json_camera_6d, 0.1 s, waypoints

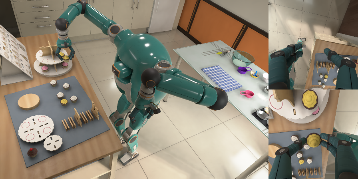R -454 -211 1317, -14 72 68, 85 -27 45, 37, tips 0 -28 146, 12 27 147, -12 27 146. L 29 127 885, -13 72 68, -80 33 -51, 60, tips 0 39 145, 12 -38 146, -12 -37 146. Base. Camera 981, 13 -72 -69
{"right": {"position": [-0.454, -0.211, 1.317], "rotation": [-0.510, -0.641, 0.573, 0.849, -0.271, 0.454], "gripper": 0.037, "thumb": [0.000, -0.028, 0.146], "index": [0.012, 0.027, 0.147], "middle": [-0.012, 0.027, 0.146]}, "left": {"position": [0.029, 0.127, 0.885], "rotation": [0.588, 0.610, -0.531, -0.798, 0.328, -0.506], "gripper": 0.060, "thumb": [0.000, 0.039, 0.145], "index": [0.012, -0.038, 0.146], "middle": [-0.012, -0.037, 0.146]}, "base": [0.000, 0.000, 0.000]}

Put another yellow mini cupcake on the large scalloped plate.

{"right": {"position": [-0.480, -0.256, 1.315], "rotation": [-0.647, -0.591, 0.482, 0.750, -0.376, 0.545], "gripper": 0.034, "thumb": [0.000, -0.026, 0.145], "index": [0.012, 0.026, 0.146], "middle": [-0.012, 0.025, 0.146]}, "left": {"position": [0.028, 0.126, 0.883], "rotation": [0.588, 0.610, -0.531, -0.798, 0.328, -0.506], "gripper": 0.059, "thumb": [0.000, 0.039, 0.146], "index": [0.012, -0.038, 0.147], "middle": [-0.012, -0.038, 0.146]}, "base": [0.000, 0.000, 0.000]}
